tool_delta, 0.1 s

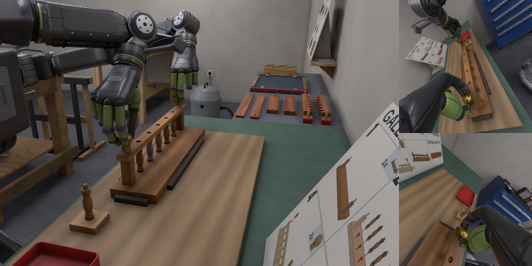R -145 238 604, 1 100 0, -30 0 -95, 20, tips 15 29 124, 24 63 125, 6 65 125, -10 40 65, -21 39 59. L -57 239 935, 0 100 0, 4 0 100, 20, tips 15 -31 124, 24 -66 125, 6 -65 125, -10 -40 65, -21 -39 59. Base. Camera 1243, 0 36 93, 100 0 0

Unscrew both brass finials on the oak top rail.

R500500499500500477483t503527490i498487495m499486494r500500497l501500497 L500500499500500477483t505463481i497519493m499518491r500500497l501500497 B500500500
